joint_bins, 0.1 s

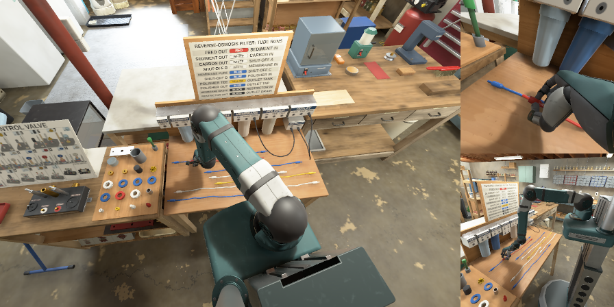R joints -18 77 98 -37 41, 575 199 29, 7 44 -90, 97 -24 -4, 1, tips 18 34 106, 19 56 109, 6 44 65. Torso joints 843. Base. Head -18 58. Camera 5 152 980, 50 -16 -85, -31 -95 0

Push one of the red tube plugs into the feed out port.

126 121 129 140 147 1 128 128 128 128 128 128 128 128 128 128 128 128 128 128 128
